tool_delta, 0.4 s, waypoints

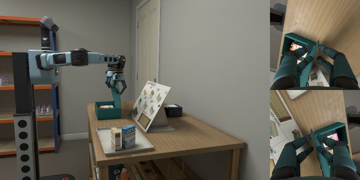R -108 216 1367, 0 100 0, -99 0 12, 11, tips 19 -15 130, 19 12 130, -19 13 130, -19 -12 130. L -195 215 1677, 0 100 0, 78 0 63, 13, tips 19 16 132, 19 -14 131, -19 -14 131, -19 14 131. Base. Camera 414, 0 14 99, 100 -1 0

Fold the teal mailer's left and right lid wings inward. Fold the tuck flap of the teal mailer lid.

R495519500500500554504t500499502i500503501m500503501r500497501 L496481501500500446501t500499500i500499500m500499500r500501500 B500500500
